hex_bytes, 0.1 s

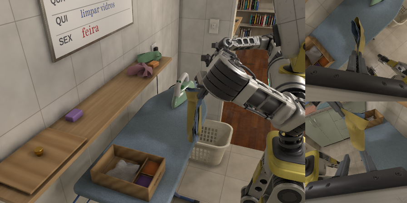R 270 509 1094, -42 56 -71, -86 0 51, 36. L 186 495 898, -28 89 37, 95 20 23, 3. Base. Camera 1653, -1 50 87, 100 2 0

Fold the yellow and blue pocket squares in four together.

82D8018168157ED7F4ACC8018027FE7B882489DF7C800800800
